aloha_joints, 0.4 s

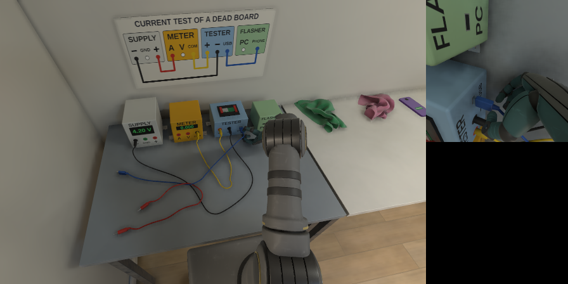R joints 14 60 -21 80 86 67 50, 604 -90 49, 64 77 0, 0 0 -100, 10, tips 14 24 90, 14 55 92, 5 36 62. Torso joints 531. Base. Camera 17 144 700, 64 -12 -76, -18 -98 0
[0.239, 1.048, -0.373, 1.401, 1.499, 1.177, 0.865, 0.12, 0.014, 0.024, 0.090, 0.014, 0.055, 0.092, 0.005, 0.036, 0.062, 0.531, 0.000, 0.000, 0.000]

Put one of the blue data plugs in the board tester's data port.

[0.234, 1.045, -0.370, 1.406, 1.501, 1.171, 0.865, 0.03, 0.014, 0.028, 0.091, 0.015, 0.050, 0.092, 0.005, 0.037, 0.062, 0.531, 0.000, 0.000, 0.000]
